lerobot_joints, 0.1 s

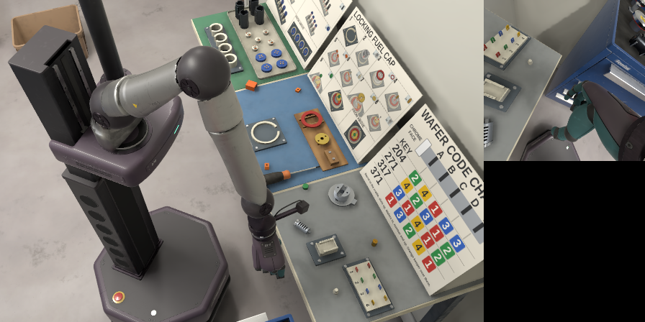R joints 5 51 -4 109 116 -9 -69, 508 -80 84, -10 29 -95, 56 -77 -30, 44, tips 15 6 124, 15 87 125, 6 44 74, -10 40 66, -21 39 60. Torso joints 805. Base. Camera 674 -592 1275, -25 53 -81, 92 40 -3
{"j1.pos": 5.2, "j2.pos": 50.6, "j3.pos": -4.4, "j4.pos": 108.5, "j5.pos": 116.4, "j6.pos": -8.9, "j7.pos": -68.8, "grip.pos": 46, "thumb_x.pos": 15.2, "thumb_y.pos": 6.4, "thumb_z.pos": 124.0, "index_x.pos": 14.9, "index_y.pos": 86.8, "index_z.pos": 124.9, "middle_x.pos": 6.4, "middle_y.pos": 43.7, "middle_z.pos": 74.5, "ring_x.pos": -10.0, "ring_y.pos": 40.0, "ring_z.pos": 65.8, "little_x.pos": -21.4, "little_y.pos": 39.0, "little_z.pos": 59.9, "t1.pos": 805.4, "forward.pos": 0.0, "left.pos": 0.0, "turn_left.pos": 0.0}

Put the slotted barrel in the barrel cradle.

{"j1.pos": -3.3, "j2.pos": 52.0, "j3.pos": -4.5, "j4.pos": 105.5, "j5.pos": 115.8, "j6.pos": -18.2, "j7.pos": -71.1, "grip.pos": 45, "thumb_x.pos": 15.3, "thumb_y.pos": 5.7, "thumb_z.pos": 124.5, "index_x.pos": 15.0, "index_y.pos": 86.7, "index_z.pos": 124.8, "middle_x.pos": 6.5, "middle_y.pos": 43.7, "middle_z.pos": 74.6, "ring_x.pos": -10.1, "ring_y.pos": 39.9, "ring_z.pos": 66.3, "little_x.pos": -21.1, "little_y.pos": 39.1, "little_z.pos": 60.1, "t1.pos": 804.8, "forward.pos": -0.2, "left.pos": 0.1, "turn_left.pos": 0.0}
